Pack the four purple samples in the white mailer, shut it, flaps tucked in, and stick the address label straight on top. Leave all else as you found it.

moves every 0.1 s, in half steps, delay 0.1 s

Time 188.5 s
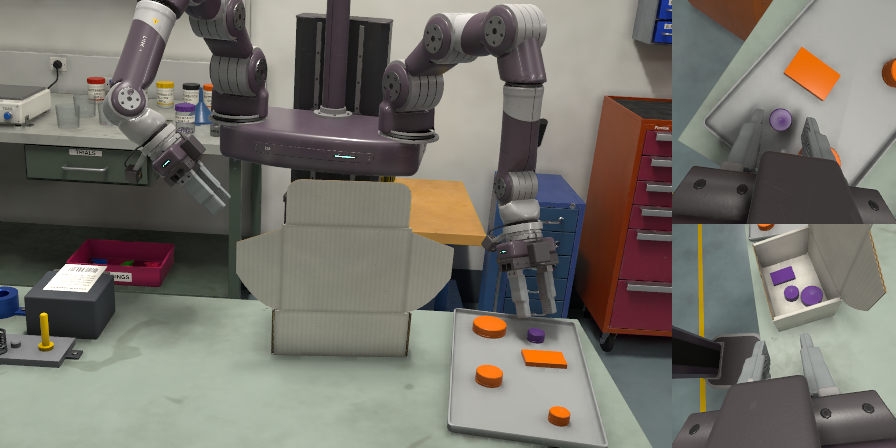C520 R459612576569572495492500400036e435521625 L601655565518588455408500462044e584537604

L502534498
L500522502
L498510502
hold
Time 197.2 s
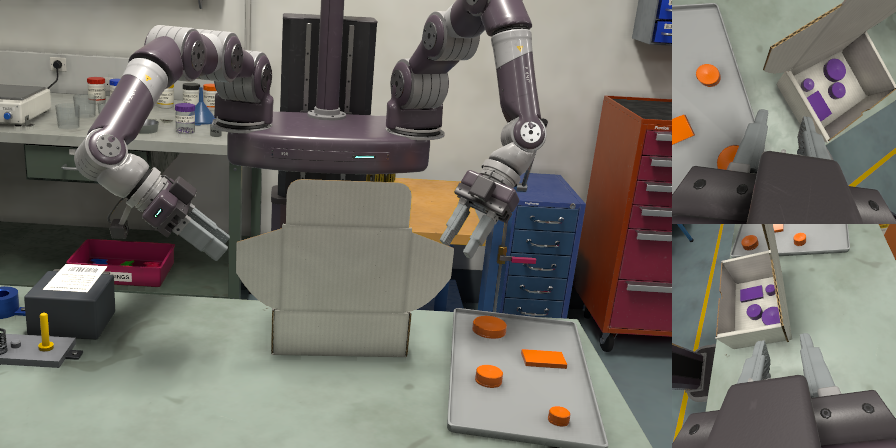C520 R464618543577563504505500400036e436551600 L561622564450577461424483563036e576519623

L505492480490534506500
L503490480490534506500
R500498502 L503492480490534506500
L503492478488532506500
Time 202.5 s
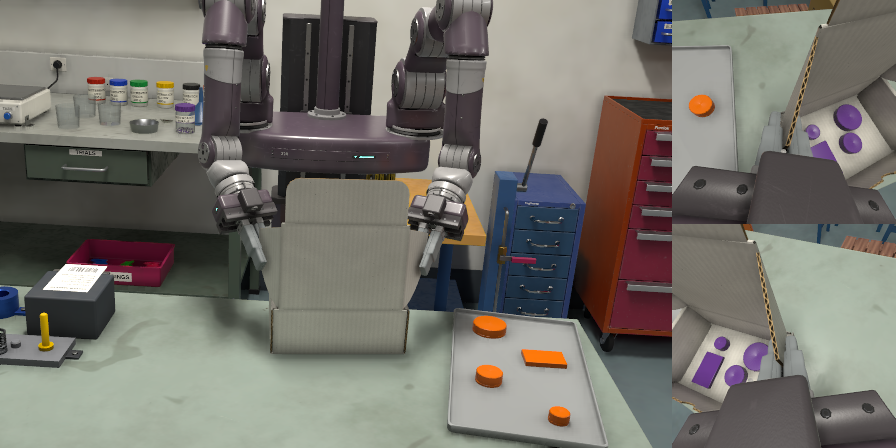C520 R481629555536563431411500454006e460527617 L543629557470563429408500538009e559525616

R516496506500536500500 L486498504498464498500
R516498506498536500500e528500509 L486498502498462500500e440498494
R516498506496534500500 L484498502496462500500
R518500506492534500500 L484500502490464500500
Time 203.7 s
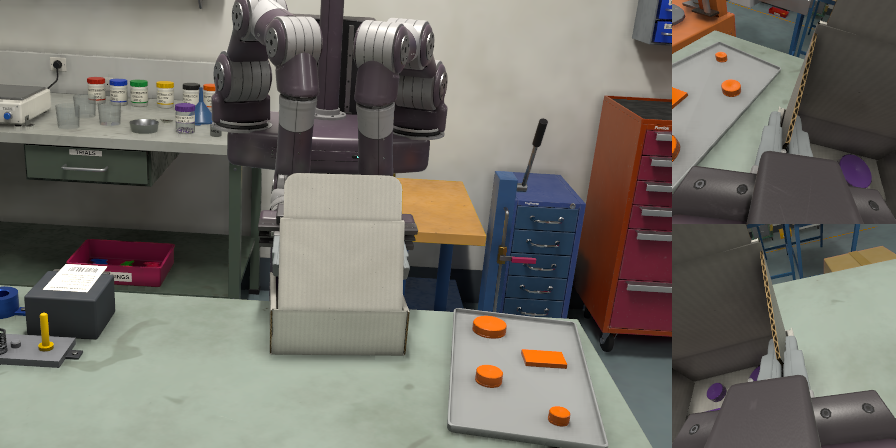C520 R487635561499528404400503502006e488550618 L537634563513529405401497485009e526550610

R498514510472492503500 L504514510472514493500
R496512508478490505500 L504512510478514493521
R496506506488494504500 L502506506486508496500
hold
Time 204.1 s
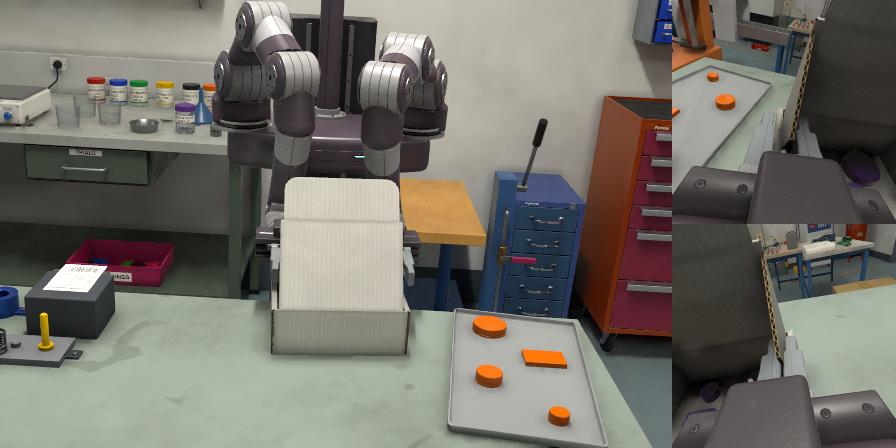C520 R486637562504513401400500496006e487561616 L538637565506514401400501494030e529562607

hold
R500498502500500500500
hold
hold
hold
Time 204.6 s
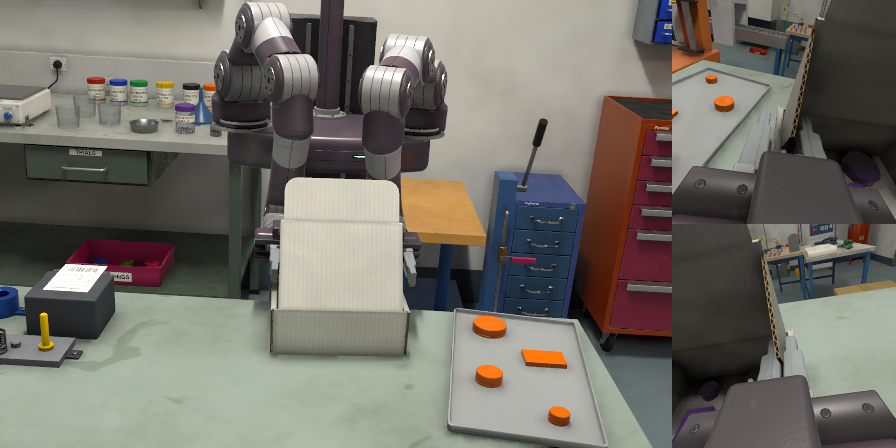C520 R486637563504512401400500496006e486562616 L538637565506512401400500494030e529564607

hold
L500498500
hold
L500498500
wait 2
L499492534508502500500
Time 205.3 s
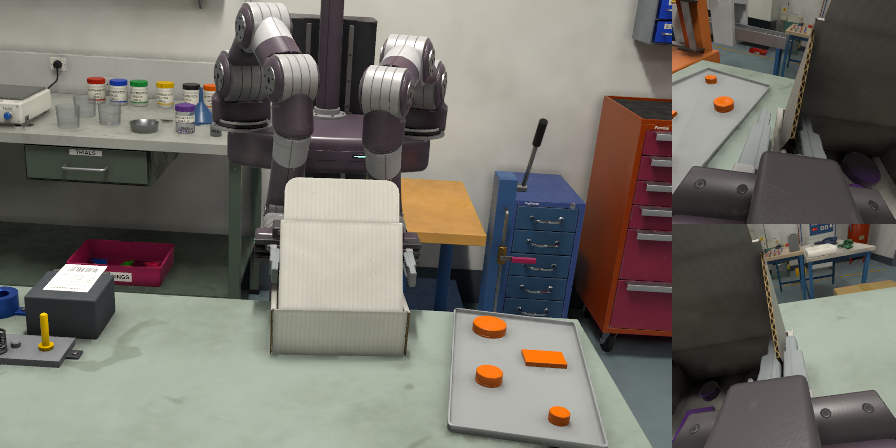C520 R486637563504513401400500496006e486562616 L538637564506512401400500494030e529564607

L498484564516506500500
L498478560520516497500
L499474542520526495500
L501472526518530496500
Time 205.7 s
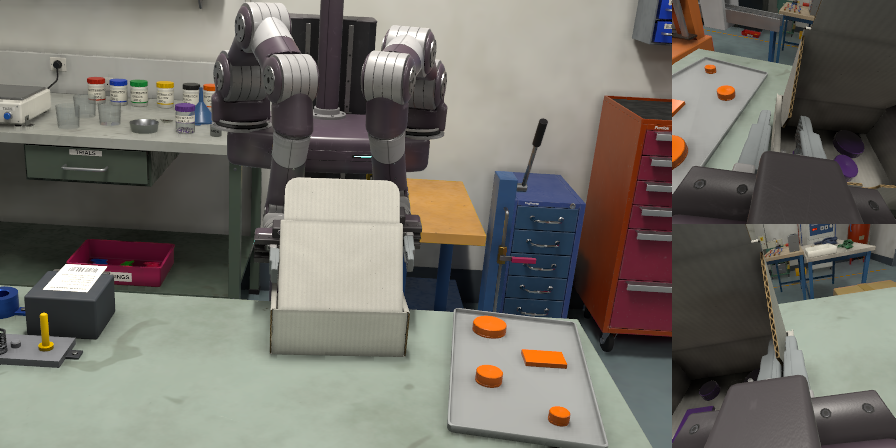C520 R486637563504512401400500496006e486562616 L537633576495526404400503506030e534555608

L502472516516532496500
L502472510514534496500
L502470508514536498500
L500470506514536498500
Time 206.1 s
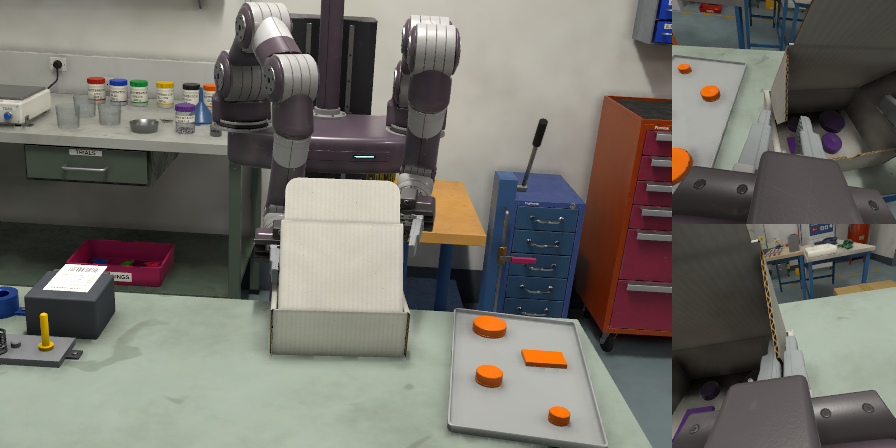C520 R486637563504512401400500496006e486562616 L538627578474537411405504530030e554541609

L500470506514536496500
L502468506512536494500
L502466506512536494500
L500466504514534494500
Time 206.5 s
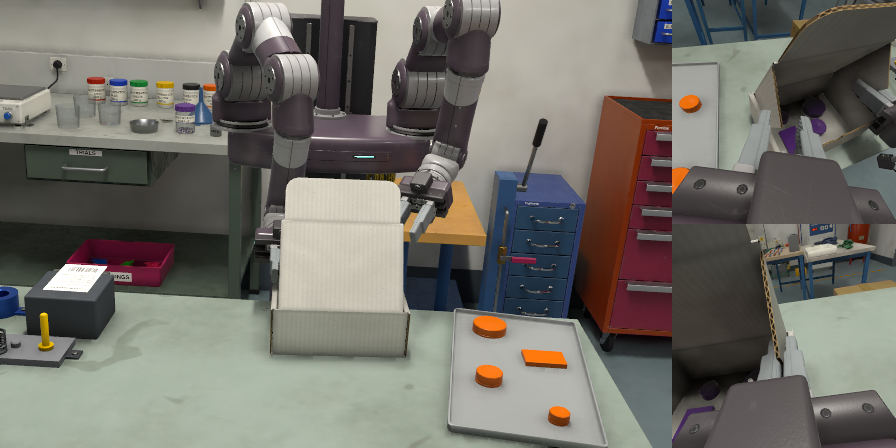C520 R486637563504512401400500496006e486562616 L539621579456545422414504551030e565529615

L500464502514534494500
L498458500514534492500
L496454496514534492536
L490444490512534490500
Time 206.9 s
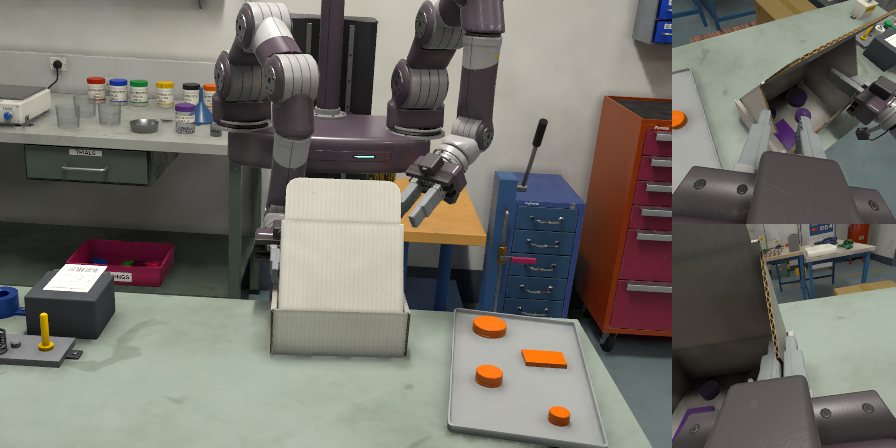C520 R486637563504512401400500496006e486562616 L539613579442555441430502571031e569515625

L486436484512534486500
L481428478512532484500
L475422473510532486500
L467430469508532486500
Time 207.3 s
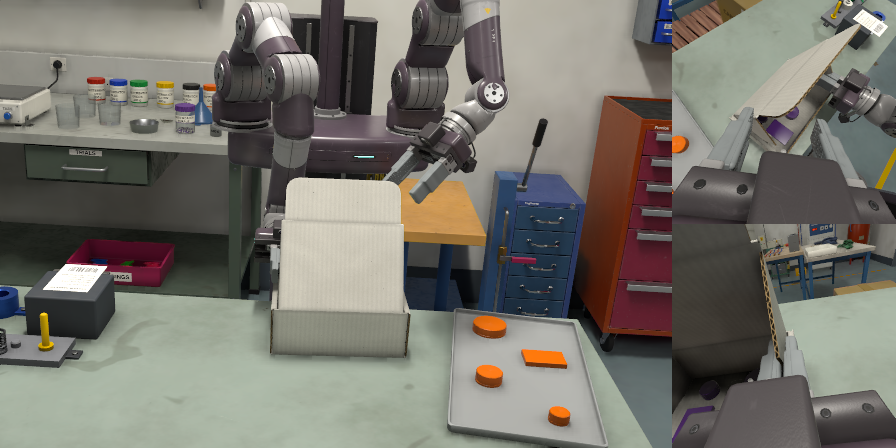C520 R486637563504512401400499496006e486562616 L534596573436567464452502588066e563503636

L463446469508530484500
L455468469508530484500
L447490467508532482500
L437516466506530482500
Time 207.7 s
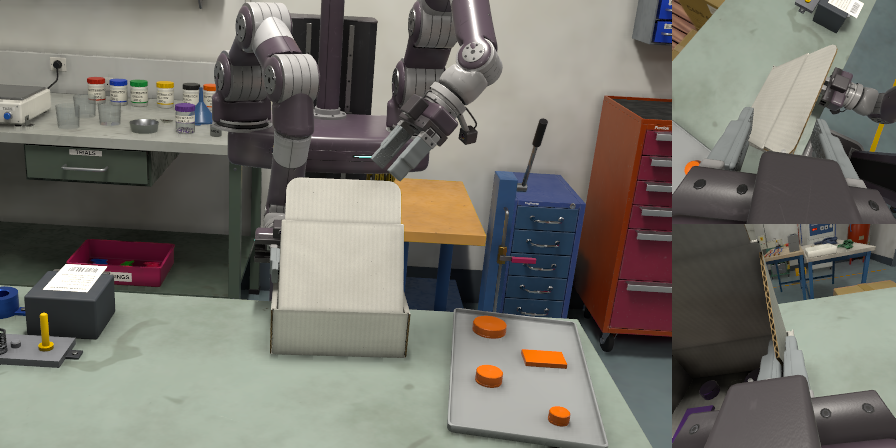C520 R486637563504513401400499496006e486562616 L526589567438576481472501596066e558504635

L431534466504528484500
L437538472502526486500
L451532477502520490500
L474518489500510494500
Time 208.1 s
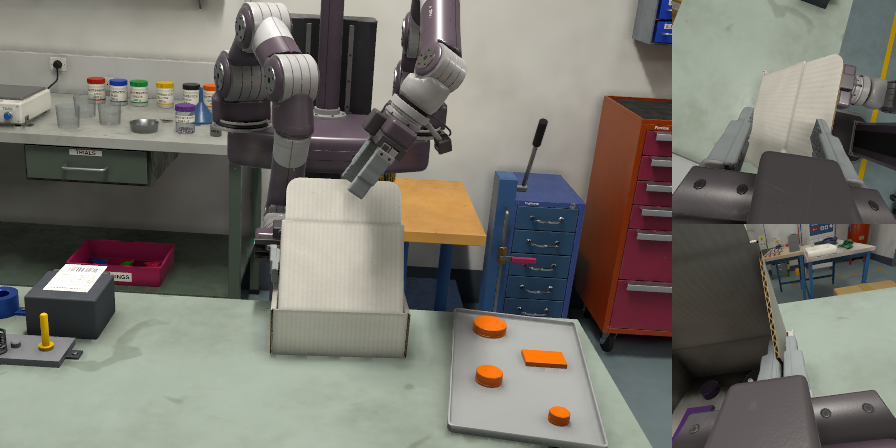C520 R486637563504512401400500496006e486562616 L512596559447584497494500600066e548515621

hold
L500498504
hold
L500500504
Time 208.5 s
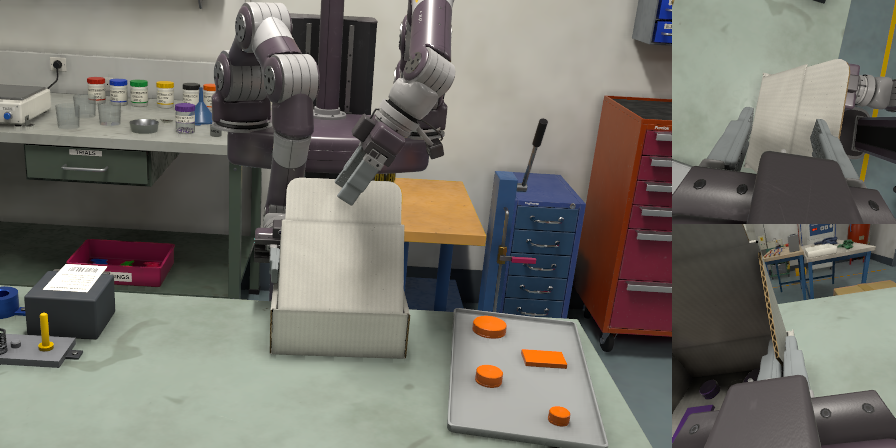C520 R486637563504512401400500496006e486562616 L511597558447585497495501600066e547515621

L502506516500502502500
L503512528502506502500
L503518530
L501524530
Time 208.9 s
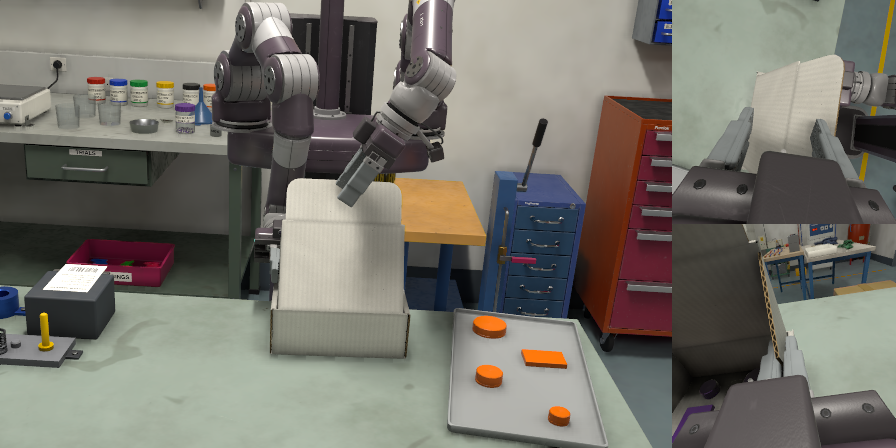C520 R486638563504512401400500495006e486562616 L511600563446584499497500600066e548514622

L501532530
R500498500 L501538526
L500544518
L500544510
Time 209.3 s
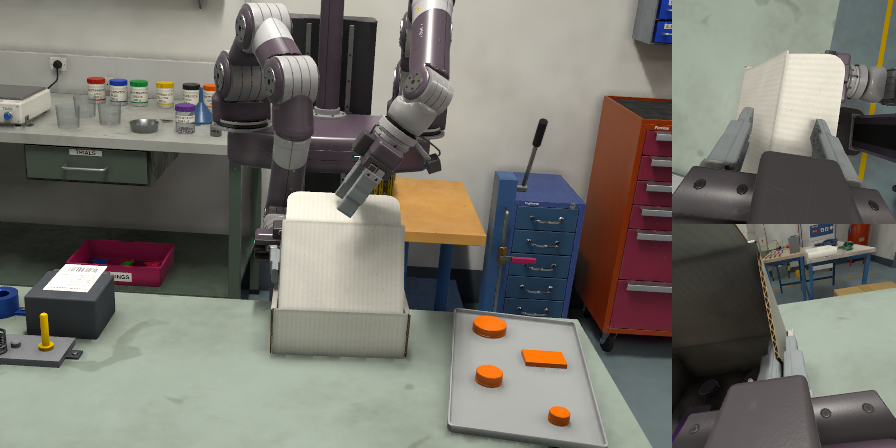C520 R486638563504512401400500495006e486563616 L511606567446584499497500600066e548514622

L500544502
L500542496
L500536492
L500530492498500500495
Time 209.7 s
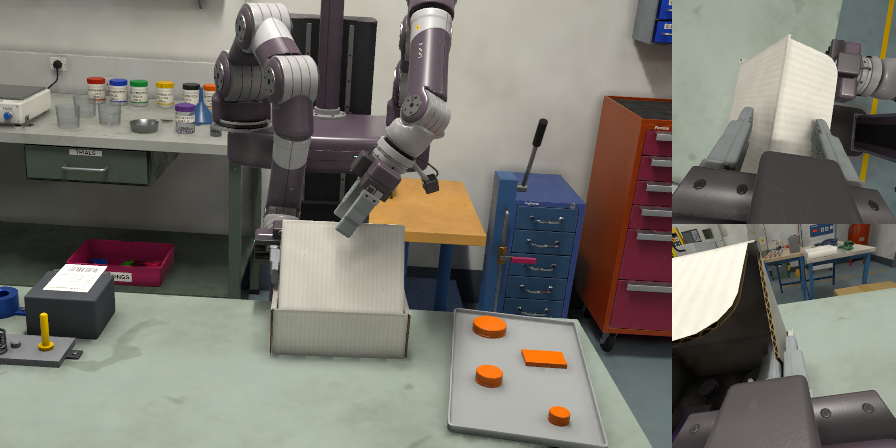C520 R486638563505512401400500495006e486563616 L511615567446584499498499600066e547518618

L500524490
L502520490498500498495
L502514492
L500510494498500500495
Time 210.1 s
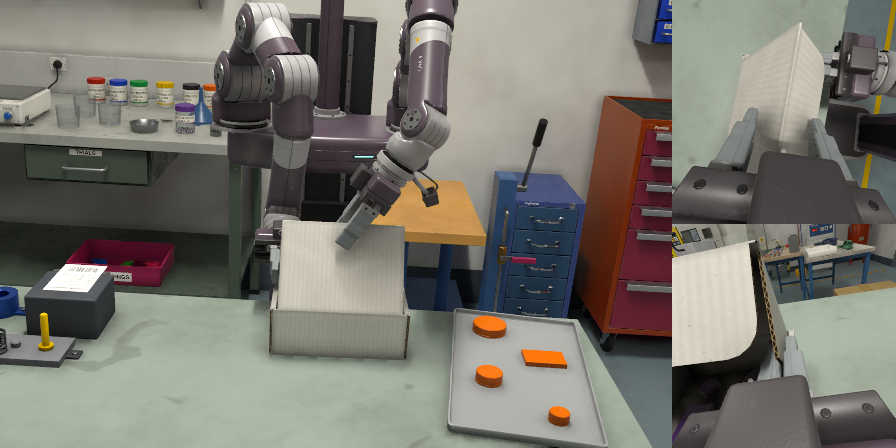C520 R486638562504512401400500496006e487562616 L511620564447585499498499600057e547523614

L500508498
L500506502500500500497
hold
L500506504502500498492
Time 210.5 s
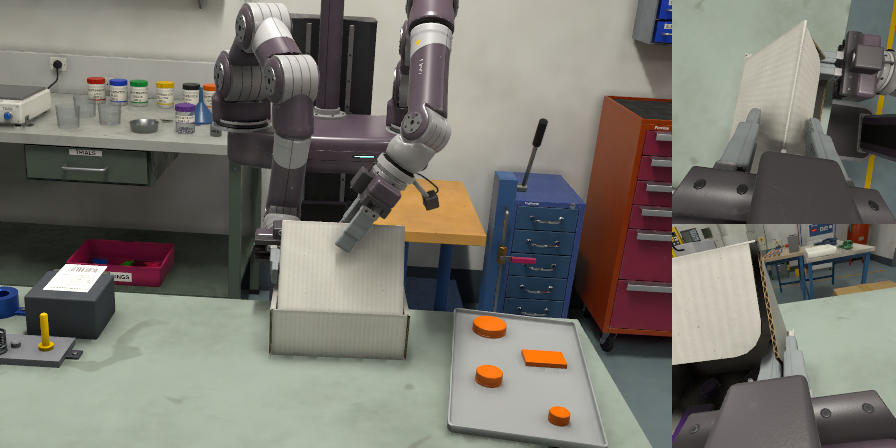C520 R486638563504512401400500496006e487562616 L511620564446584498498500600051e547523614

hold
L498504506502500500500
hold
hold
